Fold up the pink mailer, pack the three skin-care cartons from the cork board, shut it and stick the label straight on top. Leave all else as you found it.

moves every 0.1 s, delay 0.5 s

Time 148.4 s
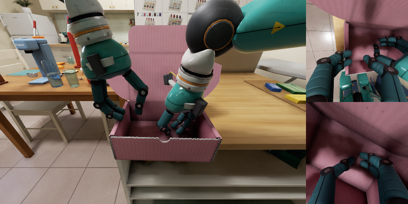C530 R510559310487597518587503550012t500485645i512514647m488515647e589490281 L483541307525597503597475497027t500524645i512480646m488480645e403458281 E500530

R500469500 L491504498503500507500i500509498m500511497
R500488500m500497499 L497503499501500503500
L499502500m500506499
hold
hold
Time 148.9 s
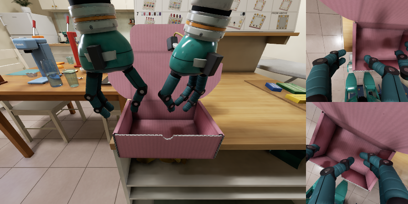C530 R511537309487597518587503549015t500485645i512514647m488521649e591476281 L479538306507599511600493497044t500526646i512466649m488463650e409451282 E500530

L500501500
R500503500
R500504500 L500502499
hold
L500502499
hold
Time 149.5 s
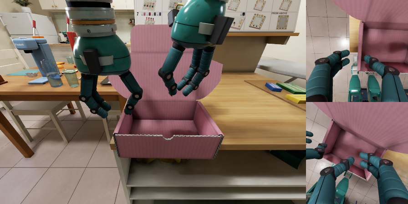C530 R511529309487598518587503549012t500485645i512514647m488514647e591472281 L477539306501599514600500497034t500526646i512474647m488475647e410450282 E500530

hold
R518499496500506499500t500493500i500507500m500507500 L502512501e506504503
R538496491500511498500t500484500i500515500m500515500 L504523503
R553494488500514498500t500477500i500523500m500523500 L505528503500499500500
R559493487500517498500t500473500i500527500m500527500 L504526502t500496500i500505500m500505500
R562493486501518498500t500474500i500527500m500527500 L502516502t500495500i500506500m500506500
R563493485501518498500 Lt500495500m500506500
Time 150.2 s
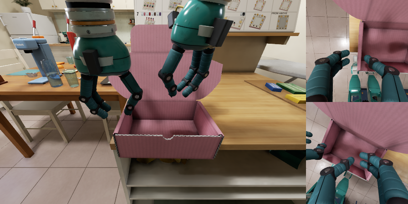C530 R511530309487598518587503549012t500485645i512514647m488514647e591472281 L477539306501599514600500497034t500526646i512474647m488475647e410450282 E500530

R563494485501518498500 Lt500495500i500506500m500506500
R562495484502518497500e534481451 Lt500495500i500506500m500506500
R562497484502517497500e529479448 Lt500495500i500506500m500506500
R562498484502517498500 L500501500t500495500i500506500m500506500
R562499484503518499500 Lt500495500i500506500m500506500
